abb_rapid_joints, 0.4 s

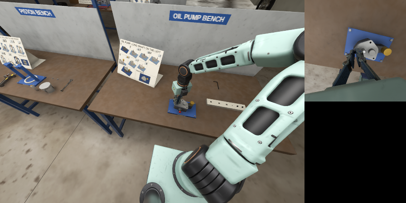R joints 39 42 62 121 -51 50 -154, 428 75 86, -1 -1 -100, 46 -89 0, 8. Torso joints 396. Base. Camera -9 151 672, 56 13 -82, 22 -98 0
MoveAbsJ [38.9,41.8,61.8,120.9,-50.8,49.7,-153.5], vmax, fine, tool0;
g_MoveTo 7.9;
Set_torso [395.8];
Set_base [0.0,0.0,0.0];

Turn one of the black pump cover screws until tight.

MoveAbsJ [38.1,40.9,60.6,120.9,-49.5,48.9,-148.4], vmax, fine, tool0;
g_MoveTo 0.0;
